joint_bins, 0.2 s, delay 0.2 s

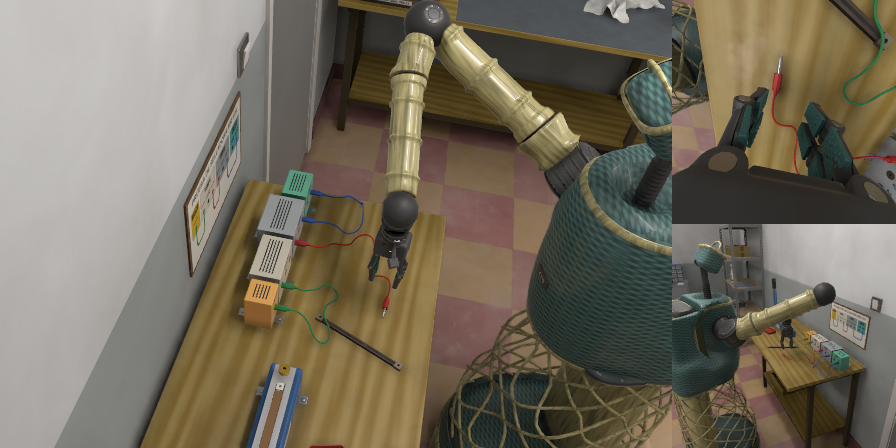R joints 125 42 46 133 -83 -60 17, 528 -148 98, 0 -1 -100, 89 -45 1, 50. Torso joints 608. Camera 930 1011 1518, -15 -68 -72, -99 13 8

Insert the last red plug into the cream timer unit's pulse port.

127 127 127 128 127 129 128 114 128
